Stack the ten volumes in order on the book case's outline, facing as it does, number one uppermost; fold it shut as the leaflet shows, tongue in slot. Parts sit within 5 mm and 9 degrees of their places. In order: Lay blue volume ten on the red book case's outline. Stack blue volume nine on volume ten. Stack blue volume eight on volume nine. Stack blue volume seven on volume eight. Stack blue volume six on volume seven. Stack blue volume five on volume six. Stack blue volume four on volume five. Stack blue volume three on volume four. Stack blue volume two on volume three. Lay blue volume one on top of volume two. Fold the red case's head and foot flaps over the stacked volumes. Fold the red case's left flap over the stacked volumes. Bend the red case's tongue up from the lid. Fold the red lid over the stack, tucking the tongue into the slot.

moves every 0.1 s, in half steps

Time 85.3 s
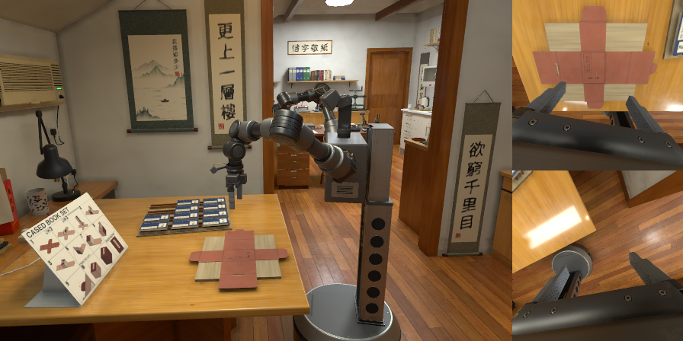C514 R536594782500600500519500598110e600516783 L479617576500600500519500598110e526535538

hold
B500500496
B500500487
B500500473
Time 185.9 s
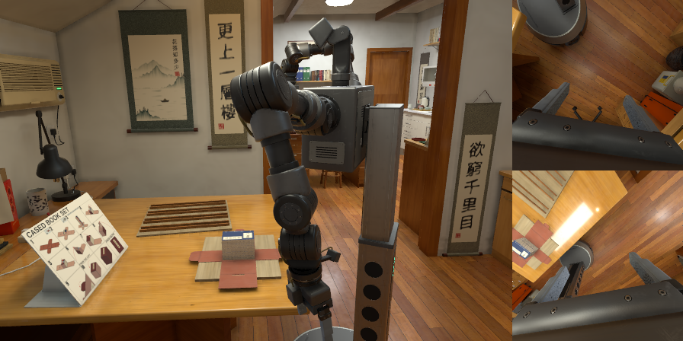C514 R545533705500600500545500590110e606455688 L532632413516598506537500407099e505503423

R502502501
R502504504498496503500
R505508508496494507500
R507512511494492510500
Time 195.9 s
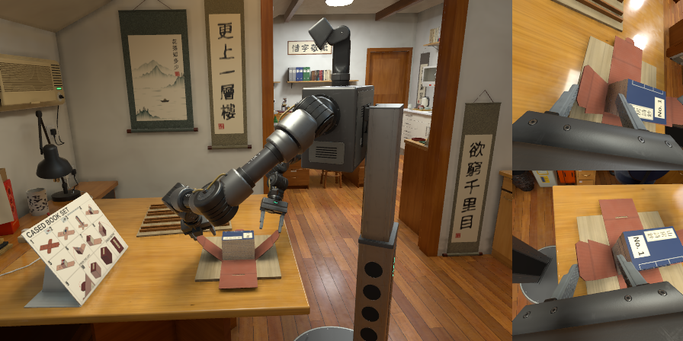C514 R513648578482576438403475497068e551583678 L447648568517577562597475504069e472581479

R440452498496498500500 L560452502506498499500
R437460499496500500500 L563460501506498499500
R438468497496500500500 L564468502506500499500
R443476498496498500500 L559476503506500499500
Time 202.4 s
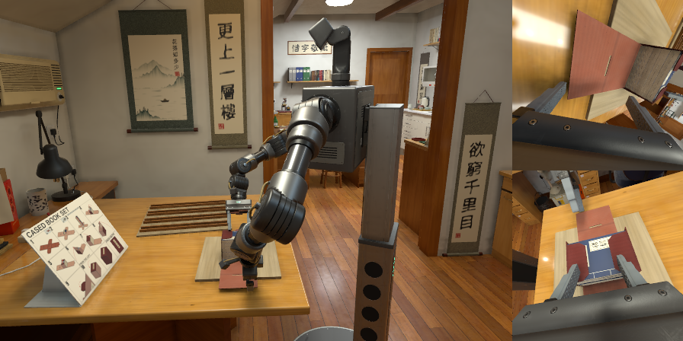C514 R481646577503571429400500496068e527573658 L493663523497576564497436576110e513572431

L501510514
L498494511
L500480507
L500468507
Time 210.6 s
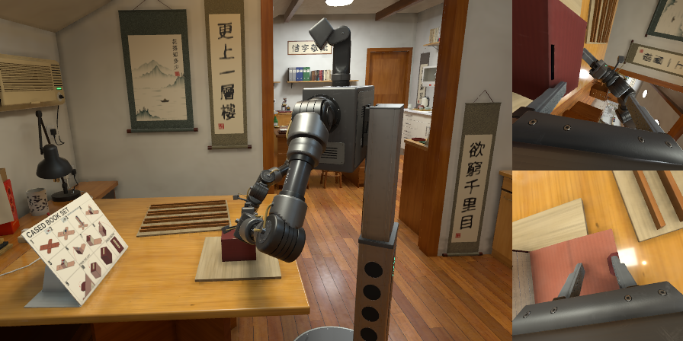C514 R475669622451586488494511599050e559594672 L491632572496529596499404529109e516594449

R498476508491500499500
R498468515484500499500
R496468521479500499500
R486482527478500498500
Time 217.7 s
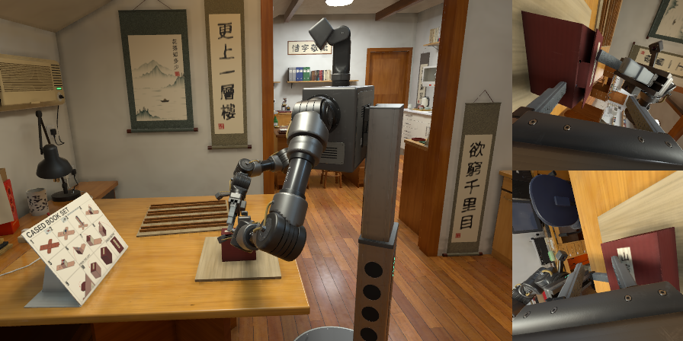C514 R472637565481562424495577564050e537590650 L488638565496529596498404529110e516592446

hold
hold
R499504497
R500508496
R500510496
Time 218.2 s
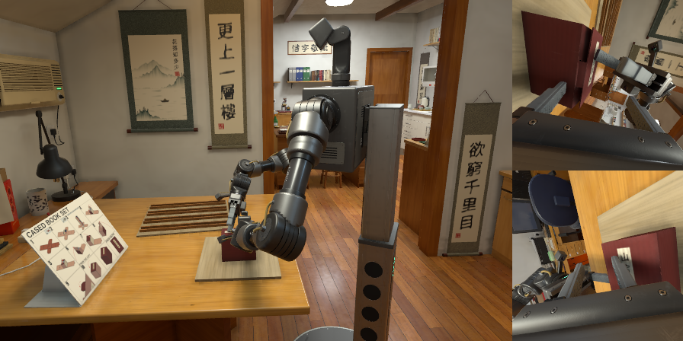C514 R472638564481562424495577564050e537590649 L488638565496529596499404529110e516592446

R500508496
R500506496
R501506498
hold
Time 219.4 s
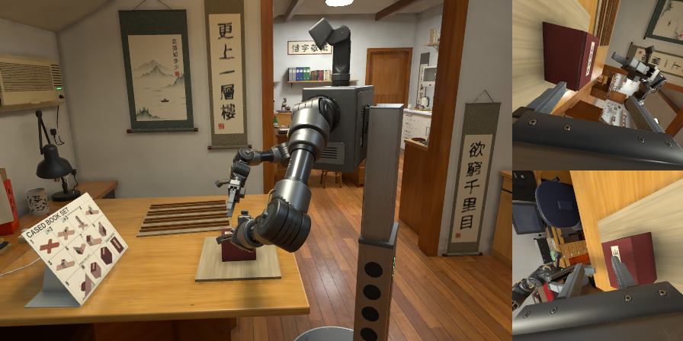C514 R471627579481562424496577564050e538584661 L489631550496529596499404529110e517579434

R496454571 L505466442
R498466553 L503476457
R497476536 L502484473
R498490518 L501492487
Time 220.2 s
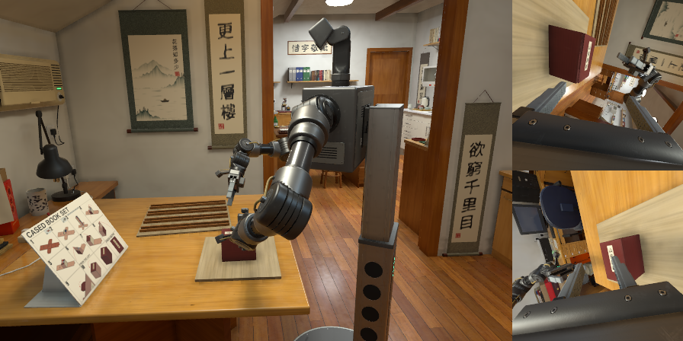C514 R470619591481562424496577564050e539579669 L489626540496529596499404529110e516567427

hold
hold
hold
hold
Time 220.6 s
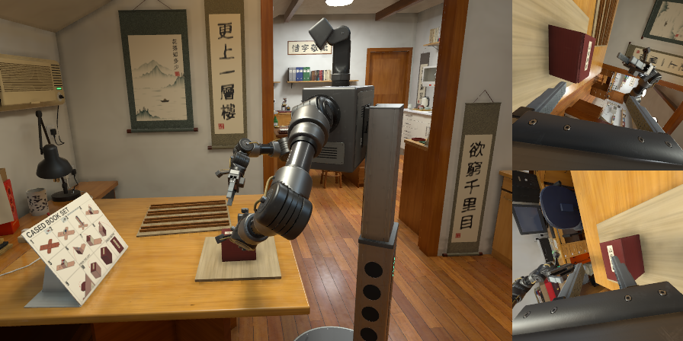C514 R470619591481562424496577564050e539579669 L489626540496529596499404529110e516567427

done
